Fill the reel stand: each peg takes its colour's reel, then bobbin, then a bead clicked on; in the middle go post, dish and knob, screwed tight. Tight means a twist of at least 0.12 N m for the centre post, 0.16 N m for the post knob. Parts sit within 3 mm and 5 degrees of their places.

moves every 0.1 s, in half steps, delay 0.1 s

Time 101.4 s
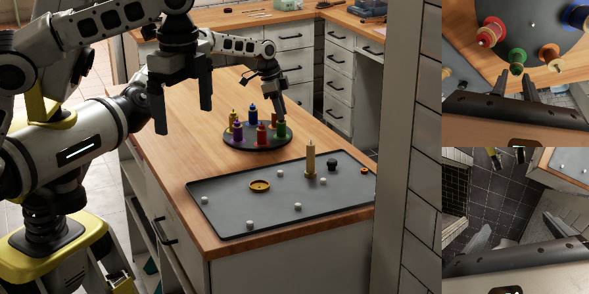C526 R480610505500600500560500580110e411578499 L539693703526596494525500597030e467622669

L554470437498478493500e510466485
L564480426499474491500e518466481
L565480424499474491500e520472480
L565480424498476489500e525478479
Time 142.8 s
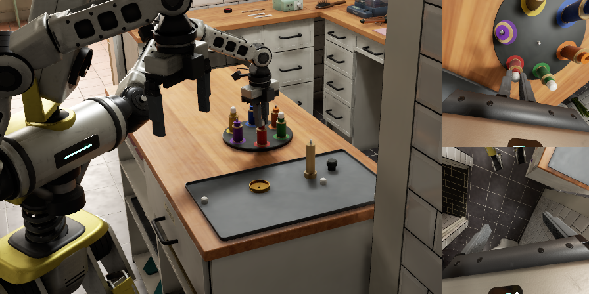C526 R479610504500600501560499580110e411578499 L521695692501600500577499563016e461612667

L500496500
L500492500
hold
hold
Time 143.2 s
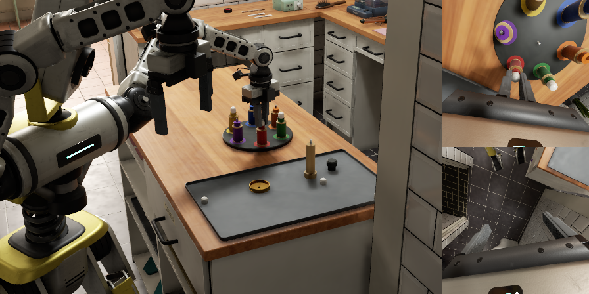C526 R480610505500600500560500580110e412578499 L521695692500600500578500563016e460611667

hold
L500494500500500500511
L500498500
hold
hold
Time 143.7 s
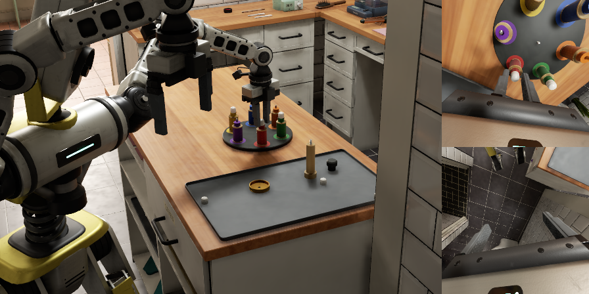C526 R479610505500600500560500580110e412578499 L522695692500600500578500563027e460611667

hold
hold
hold
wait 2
L510482485502504501500
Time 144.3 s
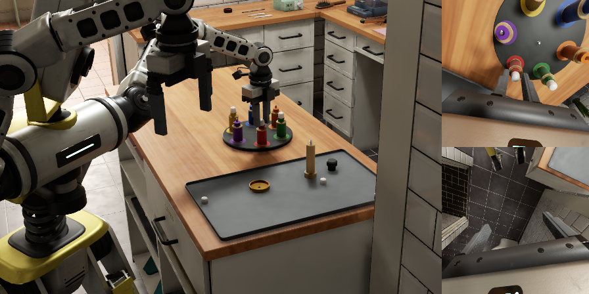C526 R479610505500600500560500580110e411578499 L521695692500600500578500563027e460611667

L522464465504510501500
L534464444507516505500
L543474426509522505500e531482480
L550478418509524505500e538486478
